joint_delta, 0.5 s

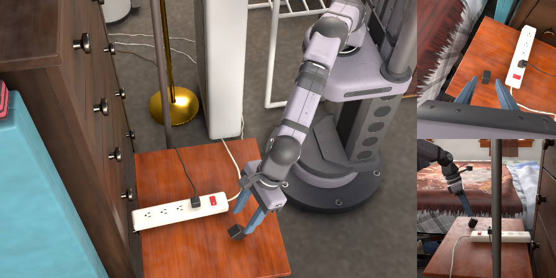R joints -57 56 59 -16 51 49, 452 488 574, 32 9 -94, 28 -96 1, 54. Torso joints 473. Camera 612 1071 1746, -8 -59 -81, -99 15 -2

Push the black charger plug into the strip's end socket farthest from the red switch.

R515593423508485482494
